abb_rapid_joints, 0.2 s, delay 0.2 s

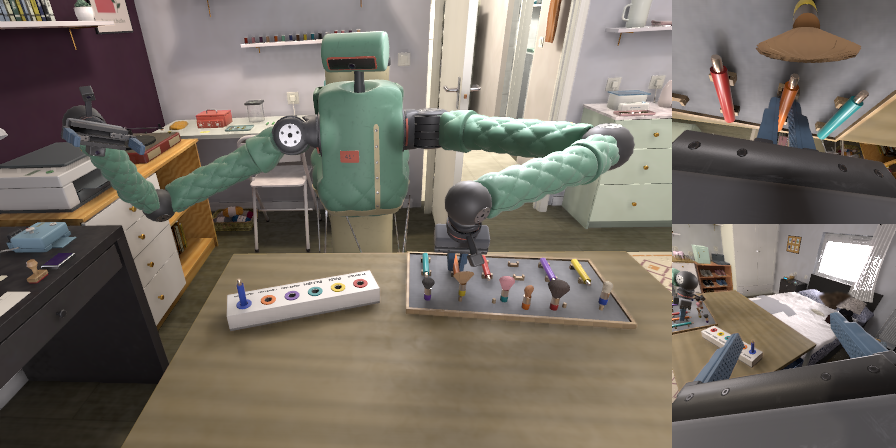R joints 18 64 25 112 111 -57 137, 665 -548 351, 74 67 -7, 64 -67 37, 110. L joints 95 45 -94 107 -70 101 54, 679 188 28, -36 6 -93, -16 -99 0, 13. Torso joints 451. Base. Camera 1467 -62 555, -89 -3 -46, -1 100 -5
T_ROB_R: MoveAbsJ [17.7,64.4,25.4,112.4,110.5,-57.5,137.0], vmax, fine, tool0;
T_ROB_R: g_MoveTo 110.0;
T_ROB_L: MoveAbsJ [95.3,45.1,-93.9,107.0,-69.8,101.1,53.8], vmax, fine, tool0;
T_ROB_L: g_MoveTo 13.2;
Set_torso [451.4];
Set_base [0.0,0.0,0.0];

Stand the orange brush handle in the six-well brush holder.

T_ROB_L: MoveAbsJ [96.1,45.0,-93.5,107.1,-69.3,101.9,54.3], vmax, fine, tool0;
T_ROB_L: g_MoveTo 0.4;
